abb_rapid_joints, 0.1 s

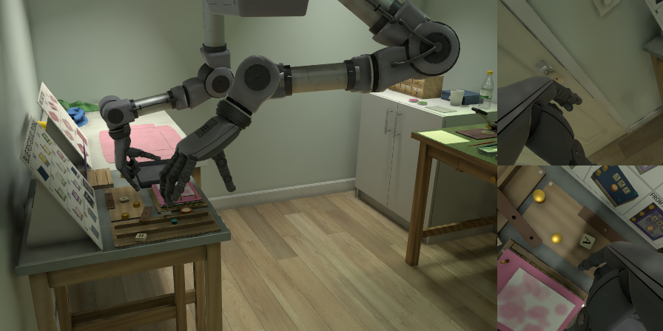R joints -11 9 91 9 -94 0, 223 -332 75, -77 0 -64, 64 0 -77, 68, tips 15 -9 124, 26 104 125, 5 44 78, -11 40 66, -27 37 59. L joints -55 26 143 -1 -51 26, 217 314 266, 0 0 -100, -100 0 0, 96, tips 15 12 123, 26 -105 124, 5 -106 125, -16 -106 122, -40 -102 103. Torso joints 784. Base. Camera 412 1089 595, -33 -88 -33, -94 35 0
T_ROB_R: MoveAbsJ [-10.9,9.5,91.3,9.3,-93.7,0.4], vmax, fine, tool0;
T_ROB_R: g_MoveTo 68.5;
T_ROB_R: Set_thumb [14.8,-9.4,123.7];
T_ROB_R: Set_index [25.8,103.9,124.9];
T_ROB_R: Set_middle [5.0,44.3,78.5];
T_ROB_R: Set_ring [-11.3,40.3,65.9];
T_ROB_R: Set_little [-27.0,37.3,59.2];
T_ROB_L: MoveAbsJ [-55.5,25.5,143.1,-1.4,-50.9,26.4], vmax, fine, tool0;
T_ROB_L: g_MoveTo 96.0;
T_ROB_L: Set_thumb [15.0,12.0,123.1];
T_ROB_L: Set_index [25.9,-105.4,124.4];
T_ROB_L: Set_middle [5.0,-106.2,125.3];
T_ROB_L: Set_ring [-16.1,-106.3,121.7];
T_ROB_L: Set_little [-39.7,-102.0,103.2];
Set_torso [784.1];
Set_base [0.0,0.0,0.0];

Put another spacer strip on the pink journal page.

T_ROB_R: g_MoveTo 72.1;
T_ROB_R: Set_thumb [14.8,-12.6,122.7];
T_ROB_R: Set_index [25.5,104.9,124.9];
T_ROB_R: Set_middle [5.0,43.9,74.5];
T_ROB_R: Set_ring [-11.4,40.3,65.7];
T_ROB_R: Set_little [-27.3,37.5,59.1];
